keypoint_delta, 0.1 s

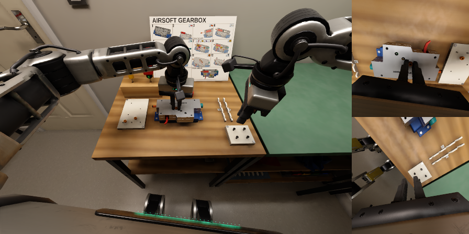R 193 286 227, 0 100 0, 37 0 93, 18. L 2 361 336, 0 100 1, -99 0 12, 11. Base. Head 6 52. Camera 438, 0 79 62, 100 0 0

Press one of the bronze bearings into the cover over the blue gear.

R500500501500500500500500500 L500503501511500497489500499 B500500500
